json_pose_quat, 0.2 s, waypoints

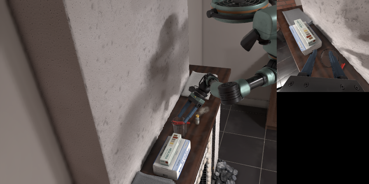R 447 -209 133, 73 7 -68, 10 -99 0, 41. Camera 990 859 1096, -24 -80 -54, -93 36 -12
{"arm": {"position": [0.447, -0.209, 0.133], "rotation": [0.020, -0.916, -0.046, -0.398], "gripper": 0.041}}

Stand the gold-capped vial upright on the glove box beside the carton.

{"arm": {"position": [0.408, -0.229, 0.128], "rotation": [-0.010, -0.917, 0.022, -0.398]}}
